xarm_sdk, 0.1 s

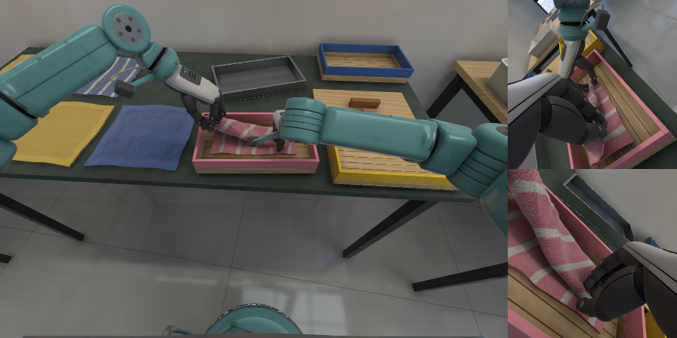R 574 -67 35, 8 0 -100, 100 0 8, 13, tips 16 33 124, 21 62 125, 4 59 125. L 563 109 113, 0 0 -100, -3 100 0, 0, tips 15 -39 125, 22 -52 126, 4 -54 124. Base. Head 0 55. Camera 184 0 468, 57 0 -82, 0 -100 0
right.set_servo_cartesian([574.0, -66.5, 34.9, 175.3, 0.2, 90.0])
right.set_gripper_position(114)
right.move_thumb(15.6, 32.8, 124.3)
right.move_index(20.7, 62.5, 124.9)
right.move_middle(3.7, 58.9, 125.4)
left.set_servo_cartesian([563.1, 109.4, 113.0, 179.9, 0.0, -178.1])
left.set_gripper_position(0)
left.move_thumb(15.5, -38.7, 125.1)
left.move_index(21.6, -52.4, 126.2)
left.move_middle(3.9, -53.8, 123.9)
base.move(0.0, 0.0, 0.0)
head.move(0.1, 54.9)

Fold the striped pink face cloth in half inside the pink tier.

right.set_servo_cartesian([573.9, -66.5, 33.2, 175.3, 0.2, 90.0])
right.set_gripper_position(53)
right.move_thumb(15.4, 36.0, 124.2)
right.move_index(20.7, 59.5, 125.9)
right.move_middle(3.7, 53.4, 125.4)
left.set_gripper_position(2)
left.move_thumb(19.3, -71.6, 109.2)
left.move_index(18.8, -29.8, 115.1)
left.move_middle(4.1, -46.9, 120.4)
